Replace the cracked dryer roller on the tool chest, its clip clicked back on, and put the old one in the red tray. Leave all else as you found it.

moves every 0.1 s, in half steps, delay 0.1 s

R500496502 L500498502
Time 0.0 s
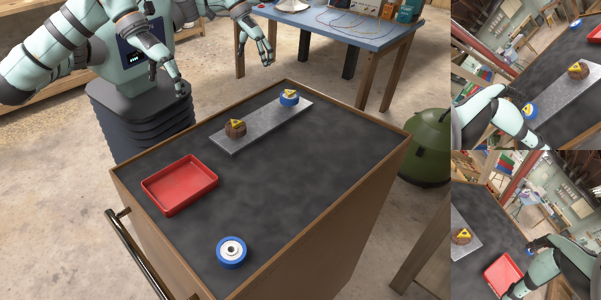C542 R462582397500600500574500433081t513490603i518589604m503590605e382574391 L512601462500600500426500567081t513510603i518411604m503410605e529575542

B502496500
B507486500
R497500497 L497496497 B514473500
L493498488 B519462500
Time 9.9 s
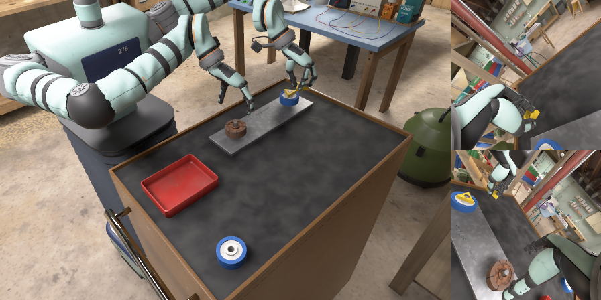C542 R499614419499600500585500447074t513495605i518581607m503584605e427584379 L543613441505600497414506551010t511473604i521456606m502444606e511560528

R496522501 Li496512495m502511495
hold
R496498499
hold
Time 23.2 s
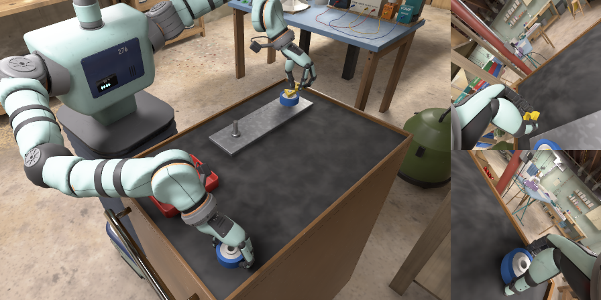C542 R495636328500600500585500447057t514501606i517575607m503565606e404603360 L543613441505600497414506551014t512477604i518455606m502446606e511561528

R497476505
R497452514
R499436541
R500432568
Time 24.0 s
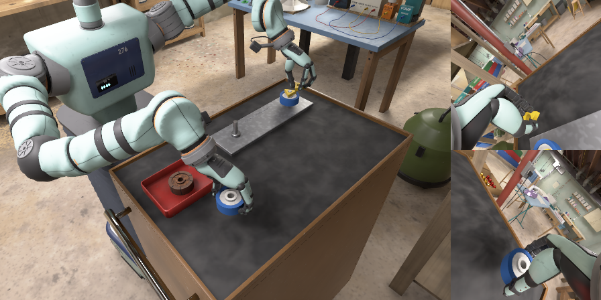C542 R496616350500600500585499447057t513500606i517575607m503565606e405597359 L543613441505600497414506551014t512477604i518455606m502446606e511561528

R502478605
R502490605t498510500i500498500
R502496605 Lt506483495i498511496m502509496
R501496607
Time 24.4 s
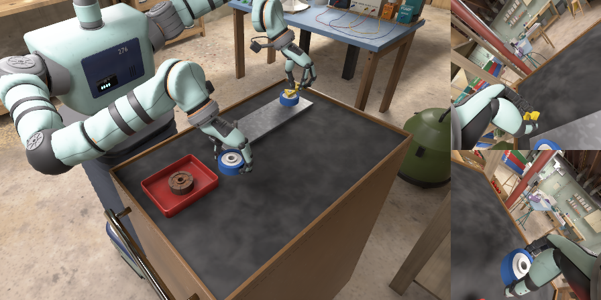C542 R497614373500600500585499447056t512500605i517574607m503564606e410595362 L543613441505600497414506551014t512477604i518454606m502446606e511561528

R501496607t500511501i500499500m500489497
R502496603
R500496603
R500496603
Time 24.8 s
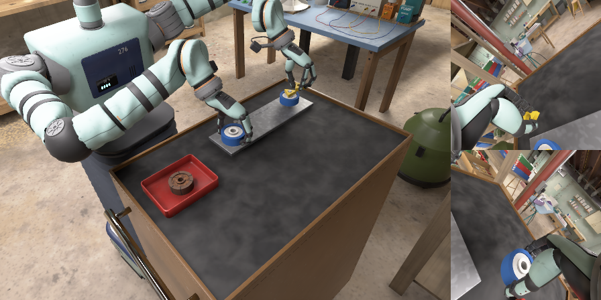C542 R498614396500600500585500447056t512500605i517573607m503564606e418592369 L543613441505600497414506551014t512476604i518454607m502445606e511561528

R501498601
R501504593
R499514566
R498524536
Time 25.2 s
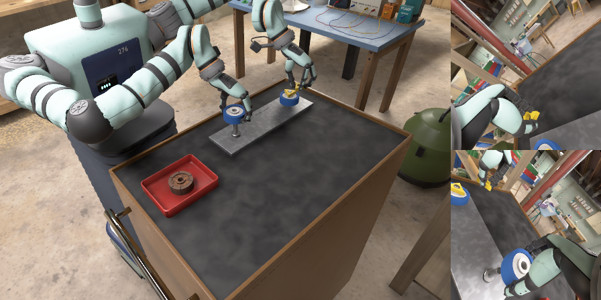C542 R499616415500600500585500447056t513500605i517573607m503564606e426589377 L543613441505600497414506551014t512476604i518454607m502445606e511561528

R497516514
hold
hold
hold
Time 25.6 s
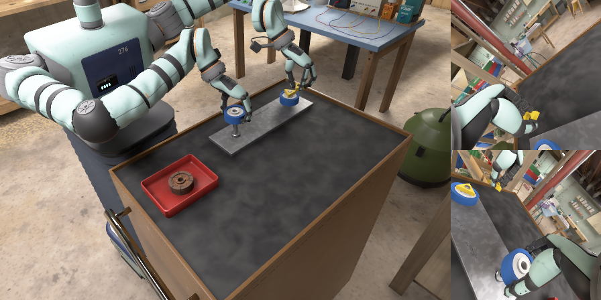C542 R499618417500600500585500447056t513500605i517573607m503564606e426591378 L543613440505600497414506551014t512476604i518454607m502445606e511561528

R496502501
R496508499
R496508499
R496508499
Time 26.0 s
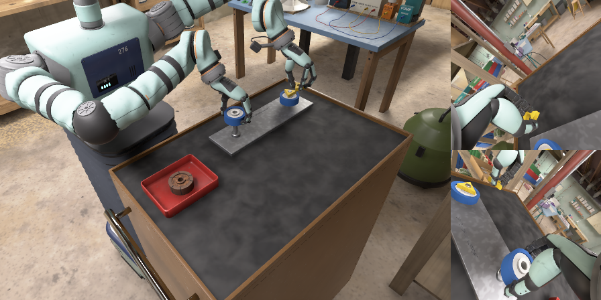C542 R499620417500600500585500447056t513500605i517573607m503564606e426592378 L543613441505600497414506551014t512476604i518454607m502445606e511561528

R496508499
R496508499 Lt505484495
hold
hold
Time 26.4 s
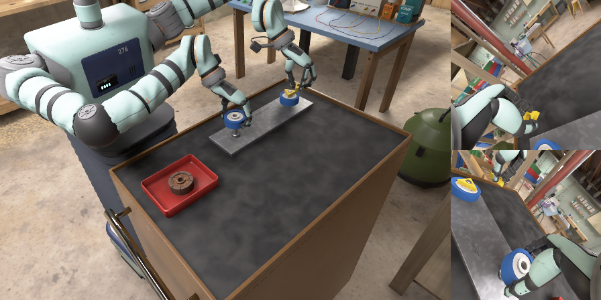C542 R499622417500600500585500447056t513500605i517573607m503564606e426593378 L543613441505600497414506551014t512476604i518454607m502445606e511561528

hold
hold
Rt498511501m501489498
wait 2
R496514501
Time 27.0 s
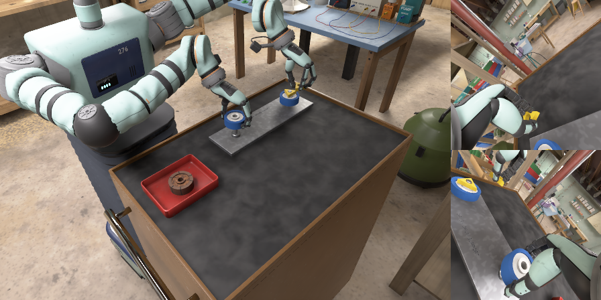C542 R499622417500600500585500447056t512500605i517573607m503564606e426593378 L543613441505600497414506551014t511476604i518454607m502445606e511561528

R494530501
R496534499
R496528499
R496514499
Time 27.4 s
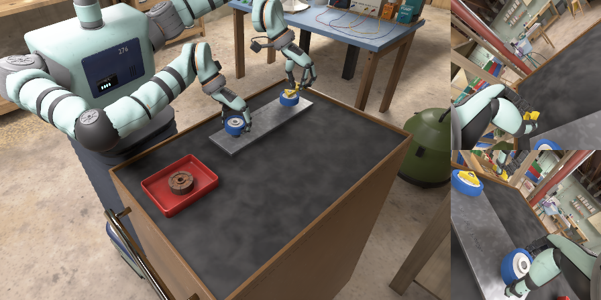C542 R499629417500600500585500447056t512500605i517573607m503564607e425598378 L543613441505600497414506551014t511476604i518454607m502445606e511561528

R496502501
hold
hold
R496498499t500508500m500491498
Rt500503500m500497499
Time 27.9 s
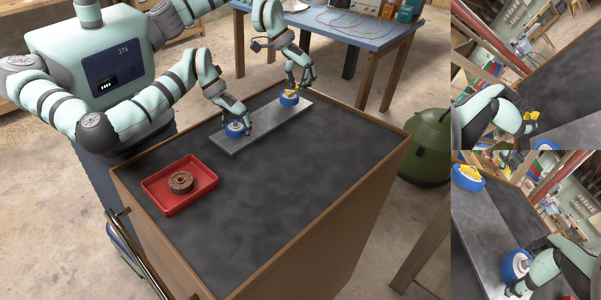C542 R499630417500600500585500447055t512501605i517573607m503564607e425598378 L543613441505600497414506551014t511476604i518454607m502445606e511561528

R496494499t500499500i500501500m500501500
R496476501i500502500m500501500
R496452499t499501500i500501500m500499500
R497428493500502500500t500500501m501500500
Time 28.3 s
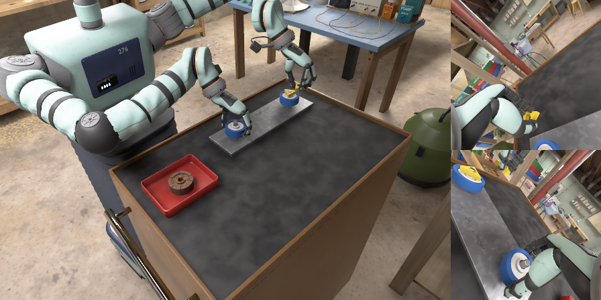C542 R499627417500600500585500447058t512499605i517574607m503566607e425595377 L543613440505600497414506551014t511476604i518454607m502445606e511561528

R496416483500506500500t500497500i500503500m500503500
R496424458500508500500t501492499i500510499m500513499
R496438429500508500500t501495499i500510498
R497448415500508500500t500494498i500509497m500518498
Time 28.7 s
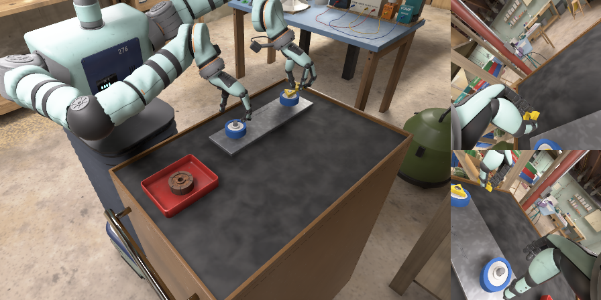C542 R499611410500600500583500444069t512495605i517581607m503573606e423585374 L543613441505600497414506551014t511476604i518454607m502445606e511561528

R497454409500510500500t500496499i500506498m500511499e479490477 L495496497
R496458411500510500500t500496499i500506498m500509499 L478496491500498500500
R496458413498510500500 L456498479500496500500
R495458415498510500500m500503500 L432500467500492500500
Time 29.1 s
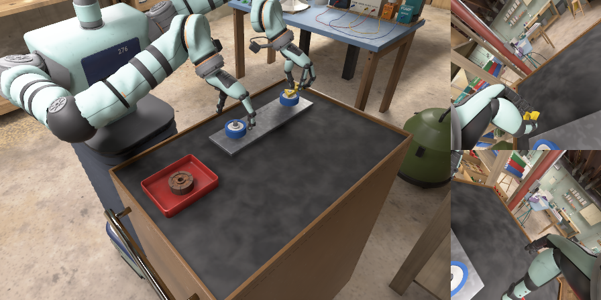C542 R499602390500600501578501438081t513490603i517585606m503587605e418582369 L540613439505600497414506550014t511476604i518454607m502445606e512560526

R495460419498508500500m500502500 L415500458500490500500t506483495i498513495m502511495
R495468435498506500500 L409500452500490500500t506481494i498514494e499472428
R496478456500504498500 L409500452500488500500t506479493i498515493m502512495
R497488479500502498500 L408500454500488500500t507478492i499516493
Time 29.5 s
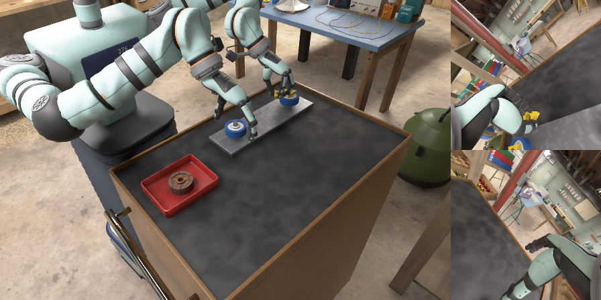C542 R498595375499600500575501434081t513489603i517586605m503589605e415579367 L522613430505600497410506544014t511476604i517454606m501445606e511554512

L408500454502490500500i500515493m503513494
L410504456500490500500i502514495
L417510460500490500500
L443520472500492500500
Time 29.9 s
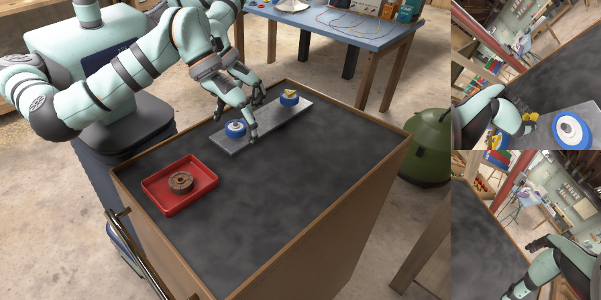C542 R498594373500600500574500433081t513489603i517586605m503589605e415579367 L503615420506600498407506536013t511476604i519455606m502445606e506548492

L470526487500494502500i496515493
L488518497
Lt503485496i495511495m501510496
L500498502t503485496
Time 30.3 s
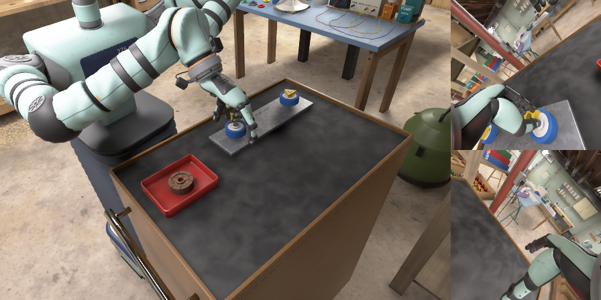C542 R498594373500600500574500433081t513489603i517586605m503589605e415579367 L497620416505600498406506533010t514475604i523458605m503446605e505549487

Lm501510496
Li496509496
hold
hold
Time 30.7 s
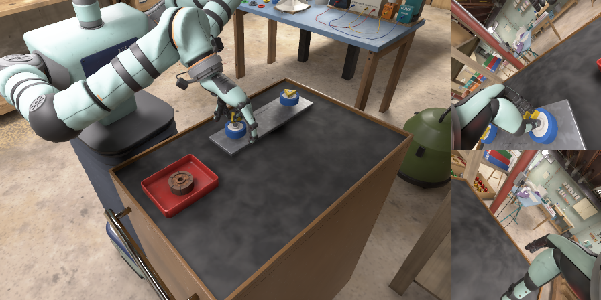C542 R498594373500600500574500433081t513489603i517586605m503589605e415579366 L497620417505600498406505533012t511475604i519457606m502444606e505549487

L499498504t508486496i498508497m502512496
hold
L500496502
hold
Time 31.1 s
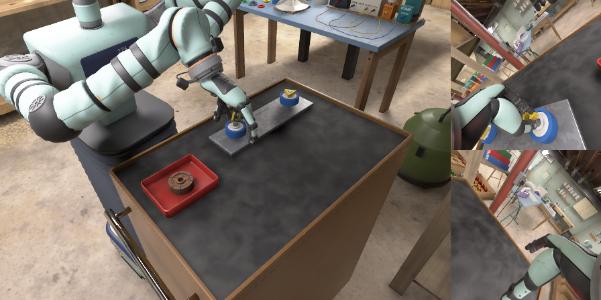C542 R498594373500600500574500433081t513489603i517586605m503589605e415579367 L498620417505600498406505533012t509475604i518457606m502443606e505549487

hold
L494502501
L492508500t510485495m502512495
L494508501
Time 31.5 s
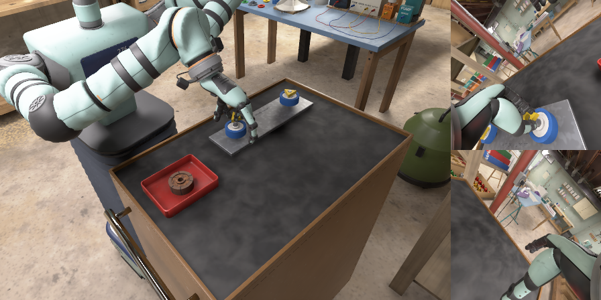C542 R498594373500600500574500433081t513489603i517586605m503589605e415579367 L497620417505600498406505533013t509475604i518456606m502444606e505549486

L496508501
L498508501
L498508501
L496504499t511484495i499509496
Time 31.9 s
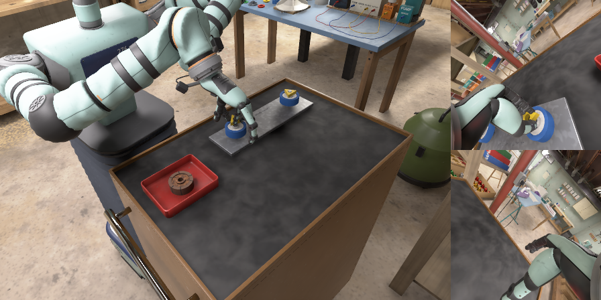C542 R498594373500600500574500433081t513489603i517586605m503589605e415579367 L497623417505600498406505533013t510476604i518455606m503444606e505550486

L496500499
Lt511483495i499510496
Lt510481494i498513495m501513494
Lt509479492i497515493m501514493
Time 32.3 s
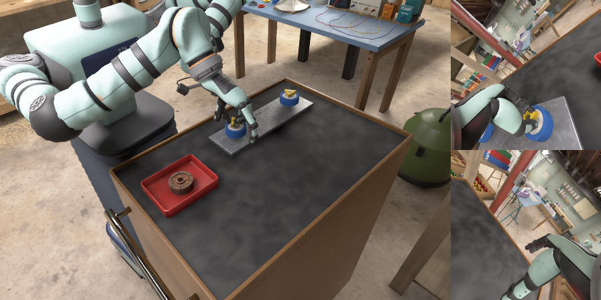C542 R499594373500600500574500433081t513489603i517586605m503589605e415579367 L497623417505600498406506533013t512475604i519454606m503444606e505551485

L494502499i497516492m501515493
L496506499m502513494
L496510501i500516493
L496514501
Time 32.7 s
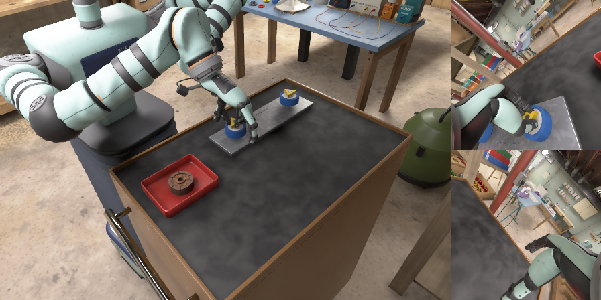C542 R498594373500600500574500433081t513489603i517586605m503589605e415579366 L497625416505600498406506533013t512475604i516453606m500444605e505551485

L496518501
L497520497m503514494
L495520495t501481493i495515493m502511497
hold
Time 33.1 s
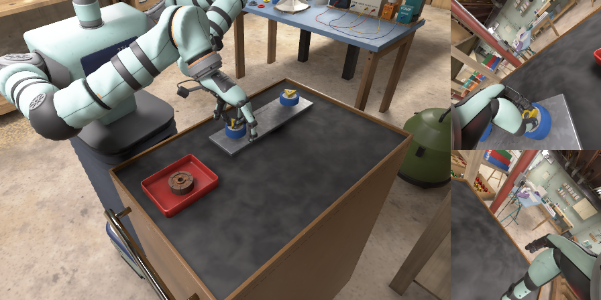C542 R498594374500600500575500433081t513489603i517586605m503589605e415579367 L497626417506600497406506533011t514474604i521456606m502444604e506552484

hold
L497514497
hold
hold
L497502497
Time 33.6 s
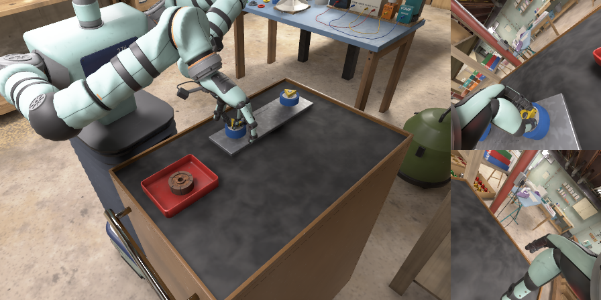C542 R498594373500600500574500433081t513489603i517586605m503589605e415580367 L497626417506600498406506532010t512473603i521458605m502443606e506552484

L497492497
L497488497
L497486497
L497486497
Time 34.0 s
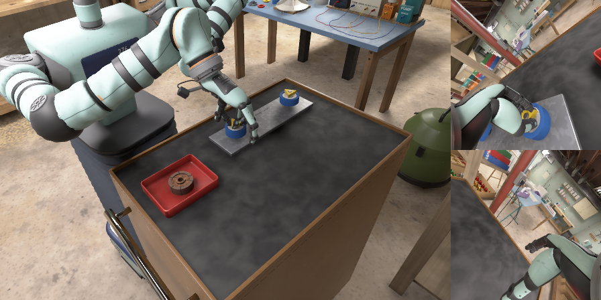C542 R499594373500600500574500433081t513489603i517586605m503589605e415579367 L497626417505600498405505532010t512474604i521458605m502444606e505551485

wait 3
L495490497
L495492497t502485495i496509496m502509497
L497492497t501495499i498503499m501503499
Lt500501500i500499500m500499500
Lt500501500m500499500
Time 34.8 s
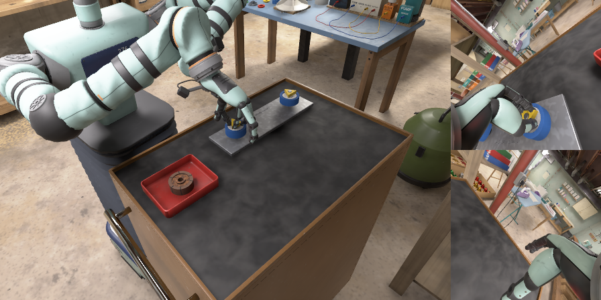C542 R499594373500600500574500433081t513489603i517586605m503589605e415579366 L497625417505600498406505532013t512475604i521456605m501442607e505551485

Lt500502500i501499500m500498500
Lt500502500i501498500m500498500
Lt501505500i501491500m501496499
Lt501508500i500484500m501494498
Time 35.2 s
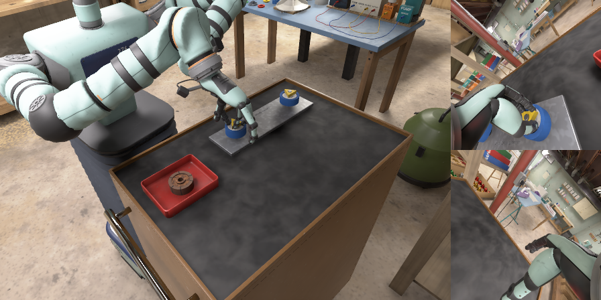C542 R498594373500600500574500433081t513489603i517586605m503589605e415579366 L497625417505600498406505533019t512478604i522453605m501439607e505551485

Lt501506500i498486500m502495498
Lt501502500
L498494501t500501500i497495500
L498478501t500504500i497494500m501498500
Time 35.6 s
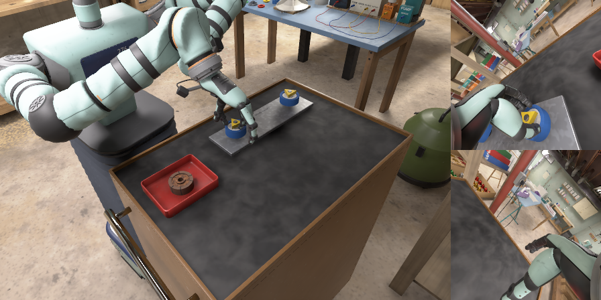C542 R498594373500600500574500433081t513489603i517586605m503589605e415579366 L497625416505600498406505533034t513483604i520439605m503434605e505551485

L499460506t500503500m500499500
L502442517t500506500i499493500m500497500
L507430532t500503500i500497500m500499500
L513430548t500507500i500494500m500495500
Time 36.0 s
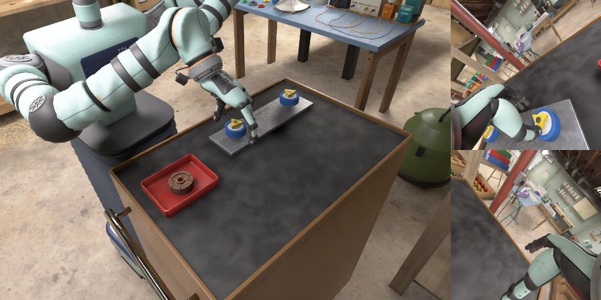C542 R498594373500600500574500433081t513489603i517586605m503589605e415579366 L498613420505600498406506533043t512488604i518432605m503432605e504545492

L517440557t500503500i500498500m500499500
L515454551t500507500i500493500m500494500
L510468537t500506500m500495500
L504482519
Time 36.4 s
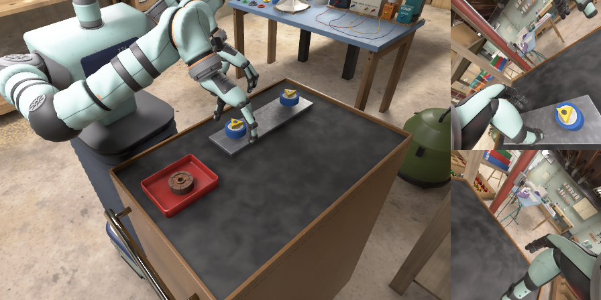C542 R498594373500600500574500433081t513489603i517586605m503589605e415579367 L501603430505600497406506533055t512494604i518426605m503427605e504542506

hold
hold
hold
hold
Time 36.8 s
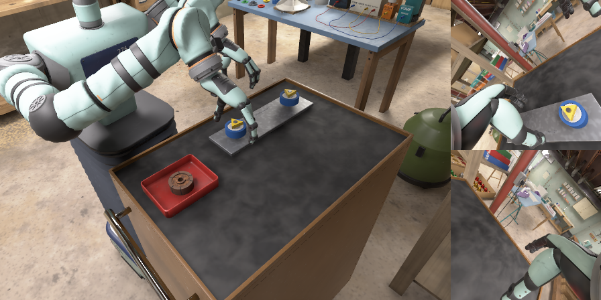C542 R498594373500600500574500433081t513489603i517586605m503589605e415579367 L501603431505600498406505533059t512497604i518425605m503425605e504542507

hold
hold
hold
hold
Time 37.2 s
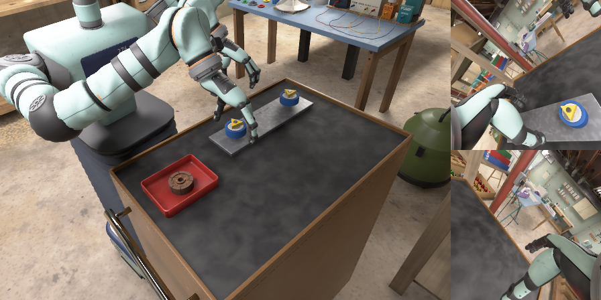C542 R498594373500600500574500433081t513489603i517586605m503589605e415579367 L501603431505600498406505533059t512497604i518425605m503425605e504542507

hold
hold
hold
hold
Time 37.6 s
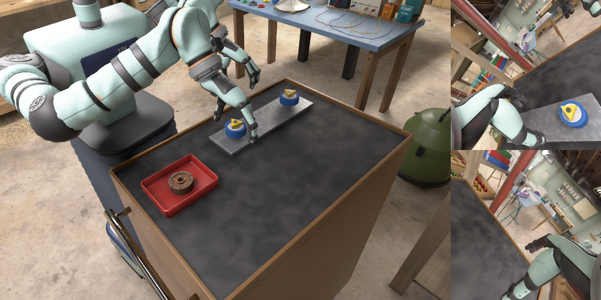C542 R498594373500600500574500433081t513489603i517586605m503589605e415579367 L501603431505600498406505533059t512497604i518425605m503425605e504542507

done
